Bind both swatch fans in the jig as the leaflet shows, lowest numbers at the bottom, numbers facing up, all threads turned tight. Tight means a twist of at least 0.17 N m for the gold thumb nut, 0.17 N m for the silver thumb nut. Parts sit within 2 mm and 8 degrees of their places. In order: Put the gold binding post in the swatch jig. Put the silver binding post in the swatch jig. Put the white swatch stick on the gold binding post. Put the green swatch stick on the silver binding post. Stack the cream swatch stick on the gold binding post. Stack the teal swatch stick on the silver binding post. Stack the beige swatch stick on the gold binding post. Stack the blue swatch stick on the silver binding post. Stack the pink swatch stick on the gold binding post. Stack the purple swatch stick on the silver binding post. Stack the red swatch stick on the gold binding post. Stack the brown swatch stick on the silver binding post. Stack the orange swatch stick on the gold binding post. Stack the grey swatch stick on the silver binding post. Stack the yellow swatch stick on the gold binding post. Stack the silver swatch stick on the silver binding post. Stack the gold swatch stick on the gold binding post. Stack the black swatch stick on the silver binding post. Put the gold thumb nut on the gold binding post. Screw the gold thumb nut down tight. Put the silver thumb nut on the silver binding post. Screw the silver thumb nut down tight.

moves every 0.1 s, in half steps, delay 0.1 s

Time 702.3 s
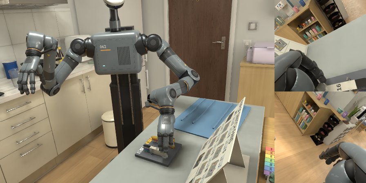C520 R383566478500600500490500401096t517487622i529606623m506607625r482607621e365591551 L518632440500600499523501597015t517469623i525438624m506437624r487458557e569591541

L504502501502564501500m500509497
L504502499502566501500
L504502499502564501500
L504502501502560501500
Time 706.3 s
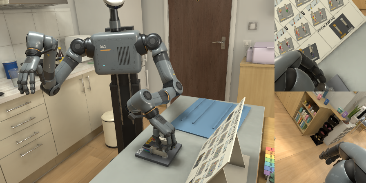C520 R383566478500600500490500401096t517487622i529606623m506607625r482607621e365591551 L518632439500600500423500564014t517467623i525437624m506437624r487460563e544601531

L499502502500566500500t502479492i499513496m500512496r500500497
L499500502500564500500t502481494i499510497m500509497r500500497
L501502503500564500500t501484495i499508498m500508497
L501502503500566500500t501487496i499507498m500507497r500499498e560470521
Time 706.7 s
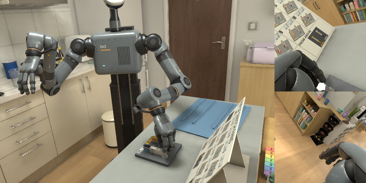C520 R383566478500600500490500401096t517487622i529606623m506607625r482607621e365591551 L518632440501600500456500590014t517468623i525437624m506437624r487460559e556599537

L499502502502566501500t501489497i500506498m500506498
L499502502501564503500t501490497m500505498
L501502503499566502500t500491497m500506498r500499499
L502502501500564500500t501490497
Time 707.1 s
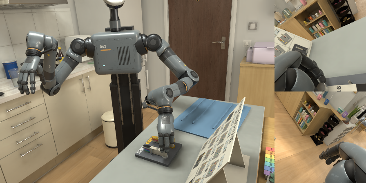C520 R383566478500600500490500401096t517487622i529606623m506607625r482607621e366591551 L518632440501600500511500599015t517469623i525437624m506436624r487459557e568592540

L502502501502564501500t501487496i499507498m500507497r500499499
L504502501502564501500t501483495i499509498m500508497
L504502501501566503500t501482494i499509497m500509496r500499500
L502502501501566503500
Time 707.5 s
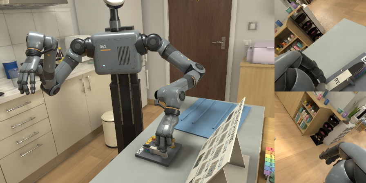C520 R383566478500600500490500401096t517487622i529606623m506607625r482607621e365591551 L518633441501600500556500583015t517469623i525438624m506437624r486458556e576582538

L504500501500560500500
L502500501500538500500
hold
L500500500
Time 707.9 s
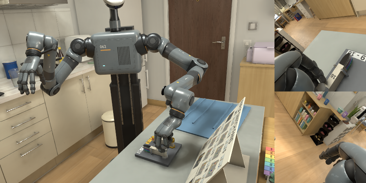C520 R383566478500600500490500401096t517487622i529606623m506607625r482607621e365591551 L519633441500600499581500559015t516469623i525438624m506437624r486457557e578575533

hold
Lt502486496i499507498m500507498
L502500501t500495499i500502499m500502499
L502500501500494500500t500501500i500499500m500499500
L502500501500460500500t500501500i500499500m500499500
